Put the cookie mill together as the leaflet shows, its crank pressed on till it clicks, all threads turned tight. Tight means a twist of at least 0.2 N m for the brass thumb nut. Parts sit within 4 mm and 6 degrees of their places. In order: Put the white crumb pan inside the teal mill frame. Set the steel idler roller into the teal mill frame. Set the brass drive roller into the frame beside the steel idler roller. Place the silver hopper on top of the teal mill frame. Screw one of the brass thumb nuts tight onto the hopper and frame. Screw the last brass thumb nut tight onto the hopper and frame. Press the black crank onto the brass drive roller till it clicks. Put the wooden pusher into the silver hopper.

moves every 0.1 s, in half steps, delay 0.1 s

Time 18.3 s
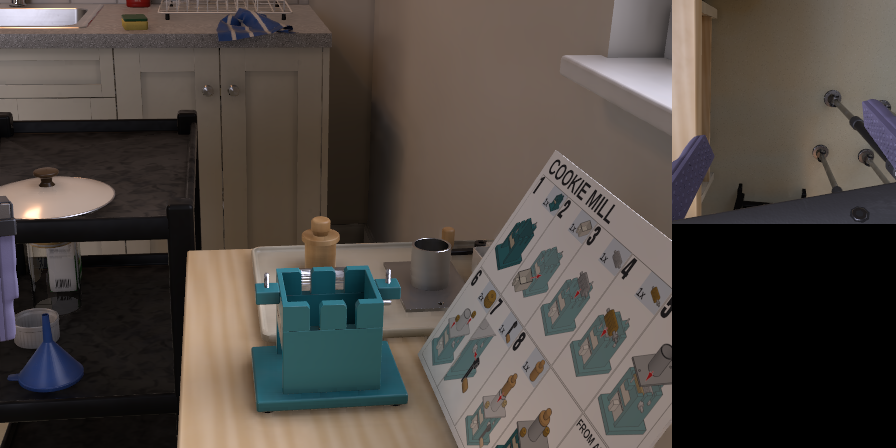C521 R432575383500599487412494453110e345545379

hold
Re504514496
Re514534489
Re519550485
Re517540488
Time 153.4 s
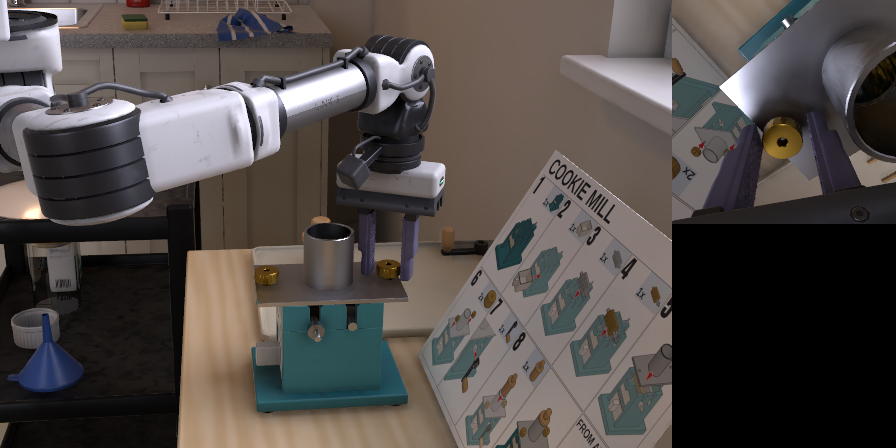C521 R515607489500600499402500520034e452556424

R500500500500388500500
R500500500500388500500e504510502
R500500500500388500500
R500500500500386500500e504510502
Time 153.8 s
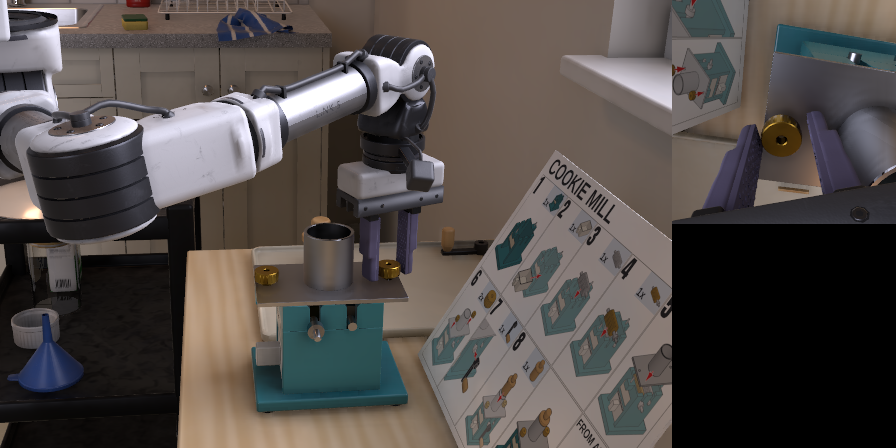C521 R515607489500600499419499441034e452559424

R500500500500386500500
R500500500500388500500e504510502
R500500500500388500500
R500500500500396500500e502506501
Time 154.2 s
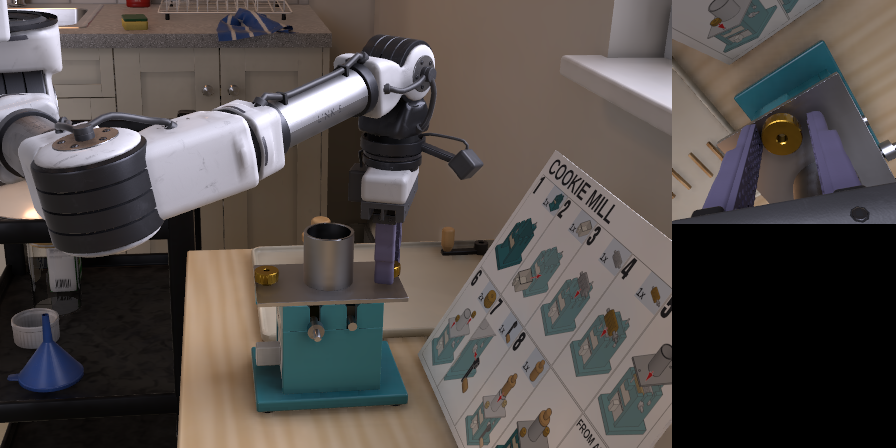C521 R515606489500600499490499400034e453562424

R500502500500434500500
hold
R500500500
hold
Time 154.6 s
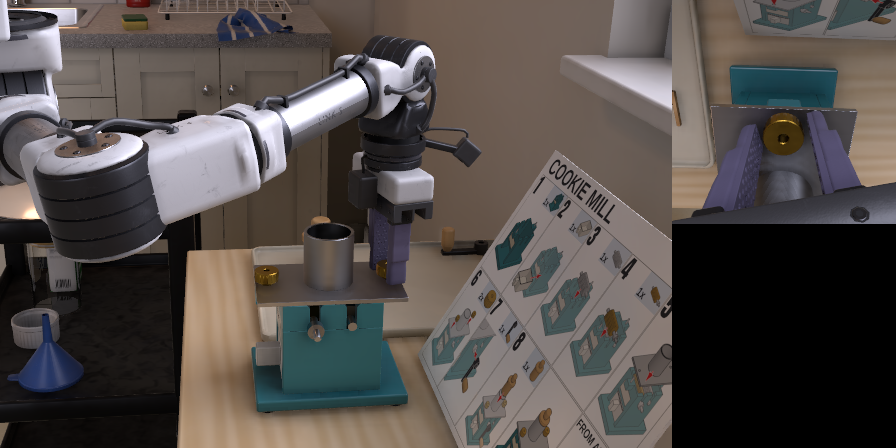C521 R515607489500600499540499408034e453563425

R500500500500500500492
R500500500
hold
hold
R500500500500500500492
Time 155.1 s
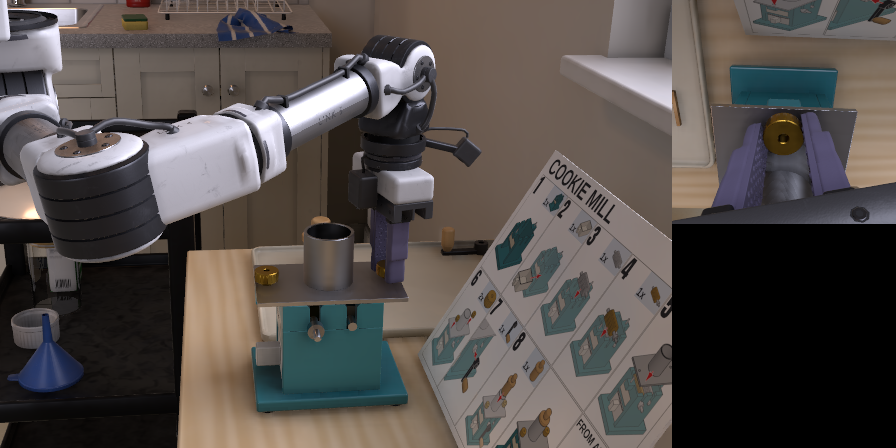C521 R515607489500600499540499408026e453563425

hold
R500500500500508500500
R500500500500546500500
R500500500500588500492e498492499
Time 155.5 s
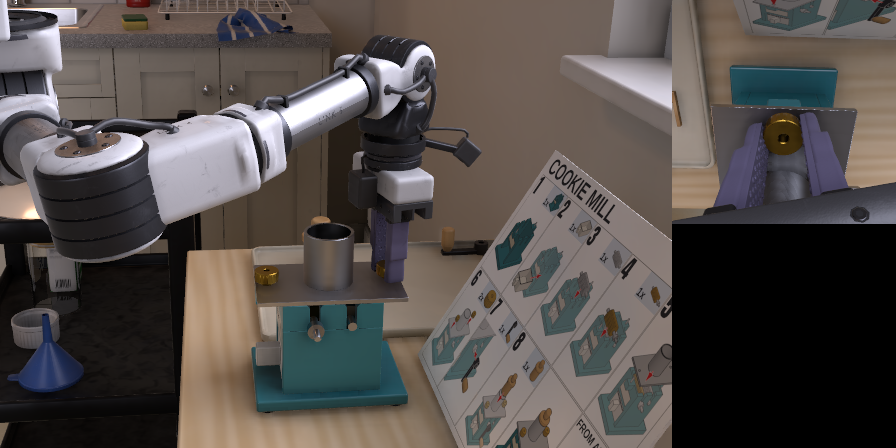C521 R515607489500600499538499407025e453563425

R500500500500608500500
R501500498500612500500e495484497
R501500498500612500500
R501500498498614499500e496486498
